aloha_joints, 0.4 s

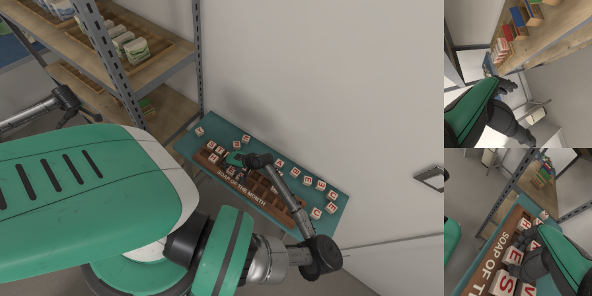R joints 33 60 -46 120 79 -58 -31, 382 -129 42, 1 2 -100, 27 96 2, 31, tips 15 23 124, 24 69 125, 6 69 126, -10 42 56, -22 42 51. L joints 72 116 -68 135 54 -89 23, 266 546 220, -43 57 -70, -90 -35 27, 96, tips 15 12 123, 21 -106 124, 4 -106 125, -13 -107 122, -28 -104 102. Torso joints 307. Base. Camera -17 -186 879, 50 14 -85, 35 -94 5
[1.250, 2.021, -1.179, 2.352, 0.949, -1.560, 0.407, 1.00, 0.015, 0.012, 0.123, 0.021, -0.106, 0.124, 0.004, -0.106, 0.125, -0.013, -0.107, 0.122, -0.028, -0.104, 0.102, 0.580, 1.049, -0.807, 2.094, 1.387, -1.018, -0.538, 0.32, 0.015, 0.023, 0.124, 0.024, 0.069, 0.125, 0.006, 0.069, 0.126, -0.010, 0.042, 0.056, -0.022, 0.042, 0.051, 0.307, 0.000, 0.000, 0.000]

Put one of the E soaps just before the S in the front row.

[1.250, 2.020, -1.178, 2.352, 0.949, -1.561, 0.407, 1.00, 0.015, 0.012, 0.123, 0.021, -0.106, 0.124, 0.004, -0.106, 0.125, -0.013, -0.107, 0.122, -0.028, -0.104, 0.102, 0.578, 1.047, -0.808, 2.091, 1.385, -1.016, -0.539, 0.35, 0.015, 0.022, 0.124, 0.024, 0.070, 0.125, 0.006, 0.070, 0.126, -0.010, 0.041, 0.056, -0.021, 0.042, 0.051, 0.307, 0.000, 0.000, 0.000]
